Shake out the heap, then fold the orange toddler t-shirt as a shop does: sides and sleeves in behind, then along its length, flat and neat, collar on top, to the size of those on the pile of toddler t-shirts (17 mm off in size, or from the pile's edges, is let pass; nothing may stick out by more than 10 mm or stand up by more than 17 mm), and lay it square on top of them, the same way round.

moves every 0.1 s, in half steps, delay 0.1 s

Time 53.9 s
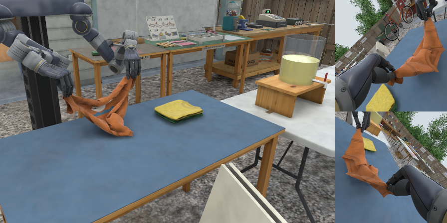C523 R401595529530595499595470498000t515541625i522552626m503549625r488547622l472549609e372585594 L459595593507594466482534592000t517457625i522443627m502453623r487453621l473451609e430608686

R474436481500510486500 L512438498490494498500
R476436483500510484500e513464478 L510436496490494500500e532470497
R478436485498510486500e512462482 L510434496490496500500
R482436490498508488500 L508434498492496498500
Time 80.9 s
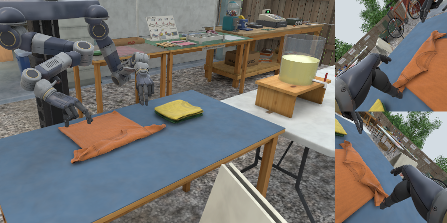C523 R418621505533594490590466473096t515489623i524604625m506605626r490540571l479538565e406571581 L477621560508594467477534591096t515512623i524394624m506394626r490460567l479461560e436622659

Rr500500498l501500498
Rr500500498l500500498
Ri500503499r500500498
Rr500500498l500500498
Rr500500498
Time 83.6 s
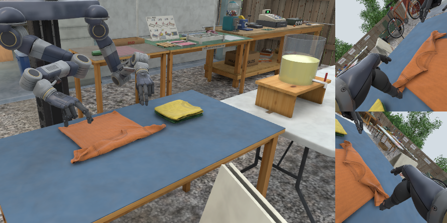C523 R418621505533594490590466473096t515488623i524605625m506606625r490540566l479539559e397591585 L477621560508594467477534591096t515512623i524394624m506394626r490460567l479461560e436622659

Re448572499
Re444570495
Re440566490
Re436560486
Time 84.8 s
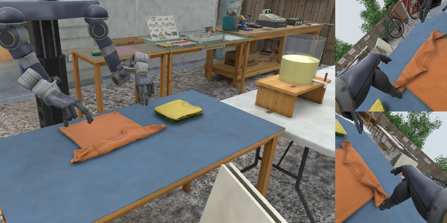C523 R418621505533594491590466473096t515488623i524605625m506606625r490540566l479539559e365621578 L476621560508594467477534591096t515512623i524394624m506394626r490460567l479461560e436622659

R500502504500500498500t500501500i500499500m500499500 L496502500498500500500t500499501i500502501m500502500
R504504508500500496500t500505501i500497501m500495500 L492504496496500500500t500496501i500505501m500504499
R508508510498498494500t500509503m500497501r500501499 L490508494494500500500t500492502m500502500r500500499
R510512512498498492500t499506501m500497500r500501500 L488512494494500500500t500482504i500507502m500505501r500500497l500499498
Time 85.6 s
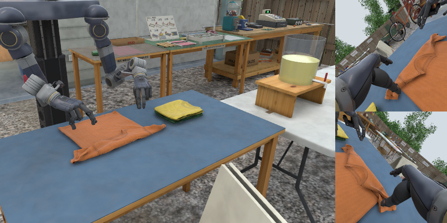C523 R423625509541591491587458474084t515497625i523595627m506598625r490541566l479539559e355624582 L473625557508591459478542588084t515502625i523405627m506402625r490460566l479460560e425625656

R512516512500498490500t500504500i501497498 L488516494490500500500t500499499i501503498m500505500
R512516512500498492500t500504500i501508498m500495500 L488516492492500500500t500496500i500502499m500505501
R512516510498498492500t500504500i500511497m500495500 L488516492492500500500t500496500i500490499m500505500
R510518510498498490500t500504500m500495500e468506501 L490516494492498502500t500491500m500505500
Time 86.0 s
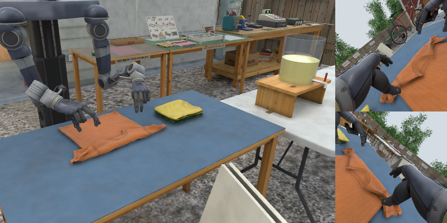C523 R426629512547588491584452476079t515502625i524601626m506592625r490541566l479539559e347626582 L471629555508588453478548585078t515499625i524403626m506408626r490460566l479461560e415627653

R510518510500498490500t500504500m500495500e468506499 L490516494492500502500t500496500m500505500
R510516508500500492500t500507500m500495500 L492516494492500500500t500493500m500505500
R510518508500500492500t500509500m500495500 L492518494492500500500t500496500m500505500
R508516506500498492500t500507500m500492500 L490518494492500500500t500492500m500508500
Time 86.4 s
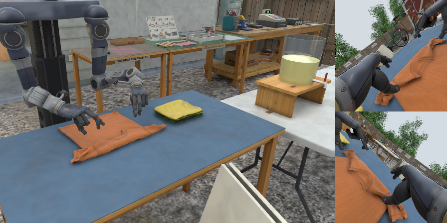C523 R429633513553584492581447476070t515509625i523603625m506586625r490541566l479539559e339627581 L470633553508585447477553582070t515491625i524398626m506415625r490460566l479461560e406627648

R508516504498498492500t500503500m501495500e498498508 L490518494490500500500t500492500m500505500
R508518506498500492500t500502500m501495500e525494529 L492518494492498500500m500505500
R510520510500500494500t500502500m500495500e523494527 L494518494496498500500t500498500m500505500
R508520508m500495500e512498510 L496520494498500500500t500498500m500505500
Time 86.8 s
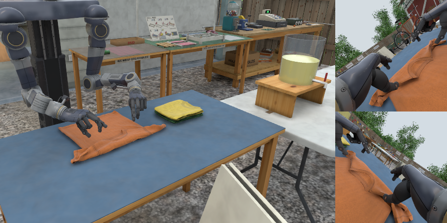C523 R431637514557581492578442477063t515513625i523603625m507579625r490541566l479539559e341626585 L468637551508582443476557579059t515484625i524398626m506422625r490460566l479461560e398627643

R508518504t500502500m500495500e504500502 L496520494t500498500m500504500e496500496
R510520502t500502500m500496500e502500498 L494520492m500504500e498498496
R508520502t500502500 L496518490t500498500e504500502
R508520502t500502500m500497500 L496520490t500498500m500503500e508502506
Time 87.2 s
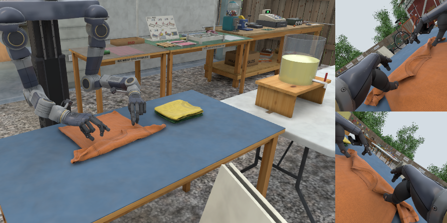C523 R434642515557581492578442477058t515516625i523603625m506573625r490541566l479539559e341626585 L467641549508582443476557578055t515482625i524398626m506427625r490460566l479461560e398627642

R508518502t500502500 L500520492t500498500e510502506
R506518500t500503500 L498518494t500497500
R504514500 L500512496
R502508500t500503500 L498508496t500497500
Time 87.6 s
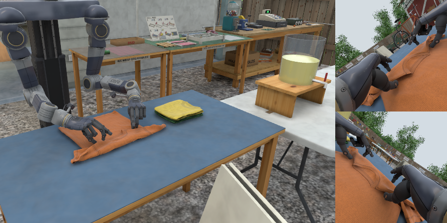C523 R435646515557581492578442477054t515518625i523603625m506571625r490541566l479539559e341626585 L468646547508582443476557578051t515480625i524398626m506429625r490460566l479461560e399627643

Rt500503500 Lt500496499i500501500m500503499r500500499
R500500502 Lt501483496i499508502m500510497r500500498l500500498
Rt499500500m500499500 Lt500499500i500504500m501500500r500499500l501500500
Rt500509498i500494502m500494498r500500499l500500499 Li500505499r500500501
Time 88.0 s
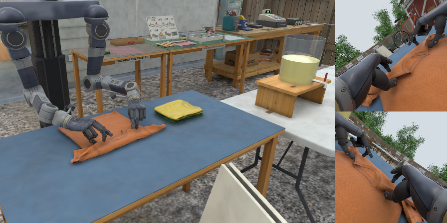C523 R436646515557581492578442477051t515521625i523603625m506571625r490541566l479539559e342626585 L468646547508582443477557578036t515471623i523407628m506433624r490460565l479461559e400627644

Rt500501500i500497500m500499500r500499500l501500500 Lr500500501l500500501
Rt500501500i500490500m500501500
Rl500500501 L500500502i501505498
Li501508499
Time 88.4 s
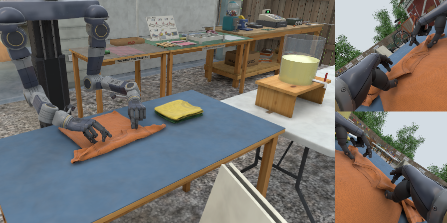C523 R436646515557581492578442477043t515523624i523592626m506570625r490540566l479539559e342626585 L468646547508582443476557578042t515477624i523410626m507429625r490460566l478461560e400627644

Ri501493499 Li500510500
Ri501490500 Li500512500
Ri500489500 Li500512500
Ri500489500 Lt501493499i500502500m499504499
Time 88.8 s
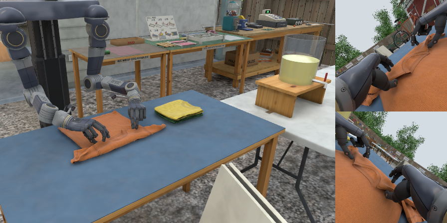C523 R436646515557581492578442477039t515523624i524583626m506570625r490540566l478539560e342626585 L468646547508582443477557578035t515477624i524424625m507429625r490460566l478461560e400627644

Ri500488500 Lt502477494i499506499m499512497r500500497l501500498
Rt501512497i500496499m500494498r500501499l501500499 Lt503465487i498512497m499518494
Rt502527492i499491498m499486496r500500497l501500497 Lt499508501i500505500m500495501r500500501l500500501
Rt500498501i500499500m500502501r500501500l500499500 Lr500500502
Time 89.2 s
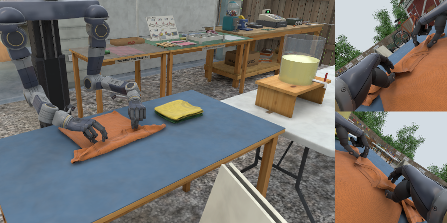C523 R436646515557581492578442477019t516534622i524573625m506564623r490540565l479539559e342626585 L468646547508582443476557578000t517453618i522434624m506441622r490460564l479461558e400627644

Ri500498501r500500501l500500501 Lt498528507m501486504
Rt499483504 Lt499511502m500495501
Lt500503500i500499500m500499500
Lt500499500m500501500
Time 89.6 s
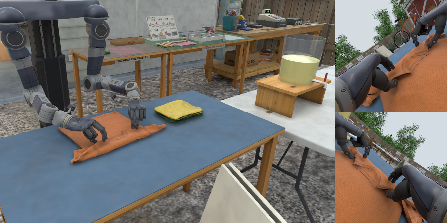C523 R436646515557581492578442477033t515523625i524571626m506571626r490540566l479539560e342626585 L468646547508582443476557578034t515478624i523429625m506429625r490460566l478461560e400627644

hold
Rt500502500i500498500m500498500 Lt500498500i500501500m500502500
Rt500505499i500497499m500498499 L500500500t500495499i500502499m500502499l501500499
R498502502t500502500i500498500m500498500 Lt500499500i500501500m500501500
R500502502t500504499i500497499m500498499 L498502500t500497500i500501500m500502500
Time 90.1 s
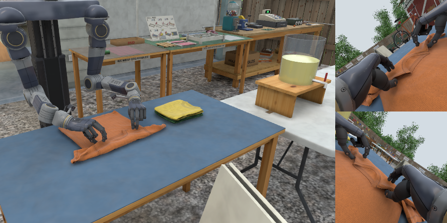C523 R436646515558581492578442477027t515526624i523568625m506569625r490540566l479539560e342626585 L468646547508582443476557578029t515474624i523431625m506431625r490460566l479461559e400627644

R500502500t501514497i499493499m500493498r500500498l500500498 Lt501485496i499507499m500508498r500499498l500500498
Rt500503500i500496500m500495500r499500500l500499500 L498502500t500497500i500504500m500504500r499500500l500500501
R500502502t500501501i500497501r500500501 Lt500498501i500503501m500504501r500500501l500500501
Rt499498502i501498501m500497502r500500501l500500501 Li501502501m500503501
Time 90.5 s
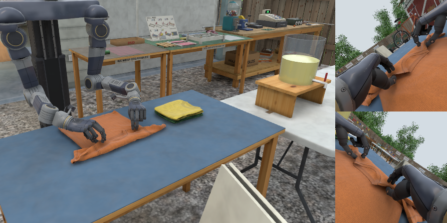C523 R436647515557581492578442477017t515532624i523564625m506564625r490540566l479539559e342626585 L468647546508582443476557578019t515469624i523435625m506436625r490460566l479461559e401627644

Rt500505499i500497499m500497499r500500499l500501500 L498500502t500499501i500504500m500504500
R498500500t500499500i500498500m500499500r500500499 L500502500t500496500i500506500m500504500
R498502500t500504499i500497499m500497499 Lt501489497i499506498m500505498r500500498l500500499
R500502502t501514496i499492498m499493498r500500498l501500498 L498502500t500499500i500501500m500501500r500500499l500501500
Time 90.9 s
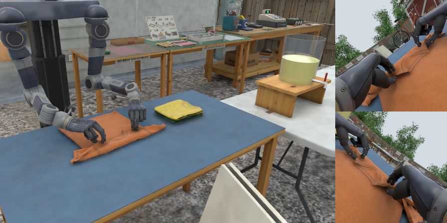C523 R436647514557581492578442477013t515533624i524561625m506562625r490540565l478540559e342626585 L468647546508582443477557578010t515465624i523441625m506441625r490460566l479461560e401627645

R500502502t500503500i500496500m500496500r500500501l501500500 Lt500497499i500502499m500502499
Rt500500501m500497501r500500501 L500502502t501489496i499506498m499506498r500500499l500500498
Rt499497502i501499501m500498501 L500502502t500498501i500503501m500504501r500500501l500499500
R500500502t500500501i500496500m500496500 Li501501501
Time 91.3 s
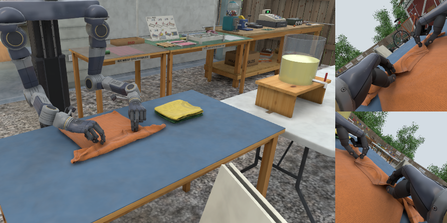C523 R436648514558581492578442477004t515537624i524557625m506556625r490540566l479539559e342626585 L468648546508582443476557578000t516458622i523444624m506446624r490460565l478461558e401627645

Rt500503500m500495500 Lt499502502i501501501m501502501
Rt500504500i500495500 Lt500497500i500505500m500505500
Rt500504500i500495500m500495500 Lt500495500m500505500
Rt500505500i500495500m500494500 Li500505500m500505500
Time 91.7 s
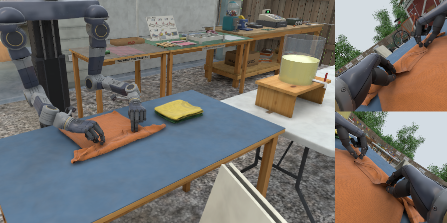C523 R437648514558581492578442477001t515538625i524553626m506553626r490540566l479539559e342626585 L468648546508582443476557578000t515461625i524447626m507448626r490460566l478460560e401627645

Rt500504499i499494498m500493499 Lt500494500i500506499m500506499
Rt501520493i497490496m499491495r500500499l500500499 Lt500493499
Rt504536483i495483492m498483489r500500497l500500497 Lt501481493i497509497m498510495r500500499l501500499
R498500500t506549472i493479489m497477484 Lt503465483i494516493m497518489r500500497l500500497
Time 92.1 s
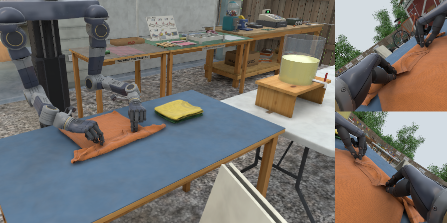C523 R437648514558581492578442477000t515536626i523549625m506551626r490540565l479540558e342626585 L468648546508582443476557578000t515461626i524450626m507449627r490460566l479460559e401627645

Rm497478485r500500497 Lt506453473i492522489m496524484l501500497
Rt507547473r500500497l501501498 Lt506455473i492521489r500500497
Rl501501498 Li491518491r500500497l501499498
Rr500500497l501501498 Li492519490l500500498
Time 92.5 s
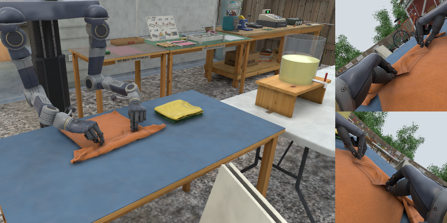C523 R437648514558581492578442477000t516537626i524550626m507550626r490540561l479540555e342626585 L468648546508582443476557578000t515458625i524452625m507450626r490460562l479460556e401627645

Rr500500497l500500498 Li492520490r500500497l500500498
R500494502502500502500l500500498 L500494500502500502500r500500497l500500498
R500486500504500506500r500501498l500500498 L502486498506500502500l500499498
R502474498504502510500r500501498l500501498 L504476496510500504500r500499497l500499498
